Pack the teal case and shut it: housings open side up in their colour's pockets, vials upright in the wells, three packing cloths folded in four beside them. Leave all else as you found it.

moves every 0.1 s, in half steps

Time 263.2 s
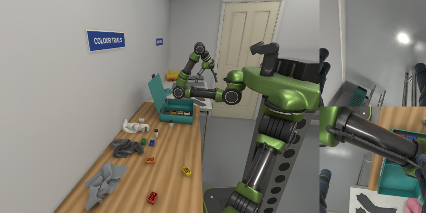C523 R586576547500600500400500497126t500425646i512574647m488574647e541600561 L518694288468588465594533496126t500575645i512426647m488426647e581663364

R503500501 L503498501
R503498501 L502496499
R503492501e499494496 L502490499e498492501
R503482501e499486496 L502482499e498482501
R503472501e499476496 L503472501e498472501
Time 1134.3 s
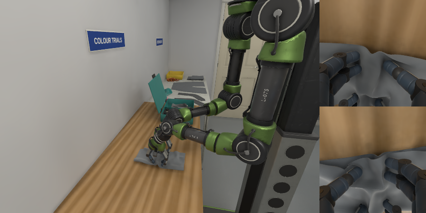C523 R502657449499600495598500478032t500476646i512526647m488524646e600585473 L496657426502600505403501522034t500525646i512472647m488476647e575585363

Ri500495500 Lt500491497i500507498m500506498
Rt500504499i500499500m500498500 Lt500491498i500508499
Rt500507498i500495499m500496499 Li500506500
Rt500509497i500494498m500494498 Li500504501m500503500
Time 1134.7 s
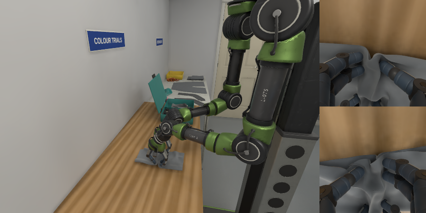C523 R502657449499600495598500478025t500479645i512522646m488521646e600585473 L495657426502600505403501522021t500517643i512478644m488481645e575585363

Rt500507498i500494499 Lt500498500i500503501m500503500
Rm500496499 L500504500t500498500
Rm500498500 Lt500498500i500503500m500503500
Rt500500501i500500501m500500501 Lt500498500
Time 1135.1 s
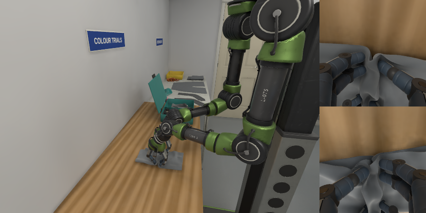C523 R502657449499600495598500478014t500486643i512518645m488516645e600585473 L495657426502600505403501522017t500516643i512480645m488483645e575585363

Rt500499501m500501501 Lt500498500m500502500
Rt500498501i500501501 Lt500499500
Lt500500501i500500501
Rt500498501i500501501 Lt500502501m500499500
Rt500498501m500501500 Li500499502m500499501
hold
Rt500504499i500497500m500496499 Lt500496498i500503500m500504499
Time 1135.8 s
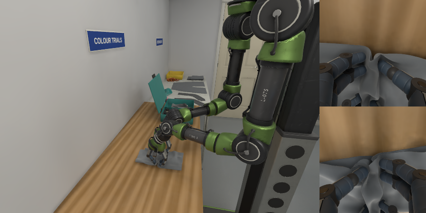C523 R502657449499600495598500478016t500484644i512518645m488518646e600585473 L495657426502600505403501522016t500516644i512481645m488484646e575585363

Rt500511495i500491498m500490497 Lt500488495i500509498m500510497
Rt500518492i500486496m500485495 Lt500483492i500514496m500514495
Rt500516492i500487495m500487495
Rt500512495i500490497m500489496 Lt500489495i500510497m500510496
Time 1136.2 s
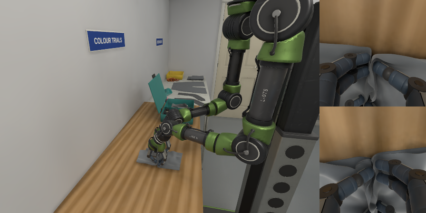C523 R502658449499600495598500478001t500493641i512512644m488511644e600585473 L495658427502600505403501522001t500507640i512488643m488490644e575585363

Lt500490496
hold
Rt500511495i500489496m500489496
Rm500488496
Rt500512495 Lt500489495m500511496
Ri500489496
R502500499t500512494m500488495 L502500499
R502496499t500513494i500488496 L502494499i500510497
R504488499 L502486499
R504476501m500487495 L502476499
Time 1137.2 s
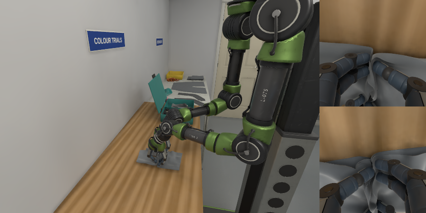C523 R502657449499600495598500478000t500494642i512511645m488511645e600585473 L495657427502600505403501522001t500507641i512489644m488490644e575585363

R503466501i500488495 L502466499i500510496m500512496
R502460499 L504462499t500488495
R502460499t500514493i500487495 L504460499
R502460499 L504460499i500510496m500512495
